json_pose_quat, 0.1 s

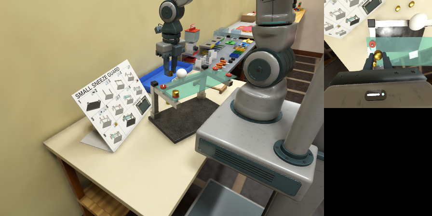R 401 24 300, 3 0 -100, -25 -97 0, 25. Base. Camera -33 638 630, 51 -65 -56, -80 -61 -2
{"arm": {"position": [0.401, 0.024, 0.300], "rotation": [0.000, -0.992, 0.123, -0.017], "gripper": 0.025}, "base": [0.000, 0.000, 0.000]}

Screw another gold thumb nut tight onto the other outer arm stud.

{"arm": {"position": [0.395, -0.035, 0.302], "rotation": [-0.005, -0.994, 0.106, -0.020], "gripper": 0.001}}
